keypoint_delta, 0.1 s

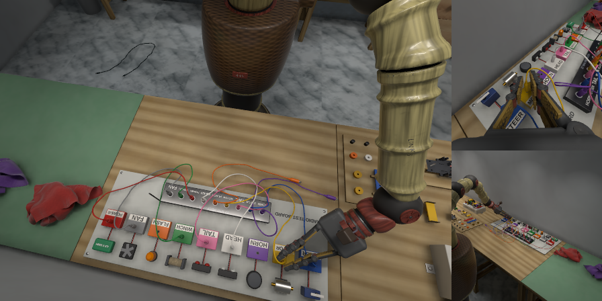R 152 603 -28, -73 56 -40, -49 0 87, 17. Base. Camera 680, -1 91 42, 100 1 0

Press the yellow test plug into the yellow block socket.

R500498500502500496497500504
